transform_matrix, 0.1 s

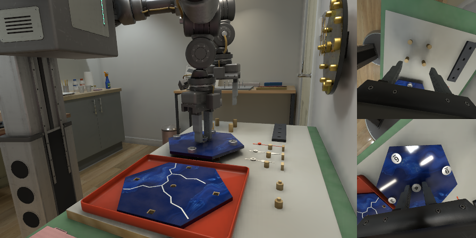R 463 -106 57, 0 0 -100, 59 81 0, 29. L 521 87 119, 0 0 -100, 96 -29 0, 70. Base. Camera 489 -671 234, -15 96 -22, 99 15 -5
right matrix: -0.809 0.588 0.002 0.463 0.588 0.809 0.002 -0.106 -0.001 0.003 -1.000 0.057; gripper: 0.029
left matrix: 0.292 0.956 0.004 0.521 0.956 -0.292 0.001 0.087 0.002 0.004 -1.000 0.119; gripper: 0.070
base: 0.000 0.000 0.000

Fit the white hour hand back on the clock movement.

right matrix: -0.929 0.369 0.002 0.462 0.369 0.929 0.002 -0.106 -0.001 0.002 -1.000 0.057; gripper: 0.000
